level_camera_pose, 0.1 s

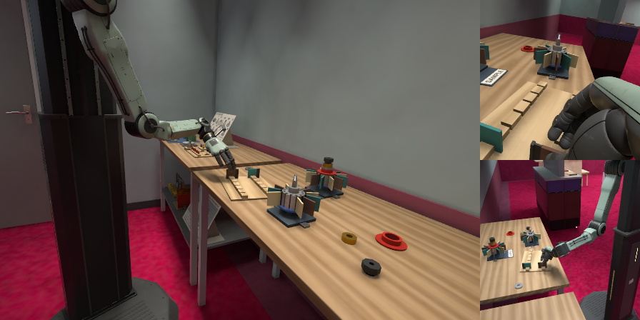R -26 305 1064, 49 87 1, 27 -14 -95, 15, tips 19 39 148, 31 73 150, 9 73 150, -14 49 79. Base. Camera 372, 1 24 97, 100 -6 0
R493576516549587501527486405015t500500500i500500500m500500500r500500500 B500500500

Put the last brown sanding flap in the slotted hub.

R493580516549587501527486405015r500499499
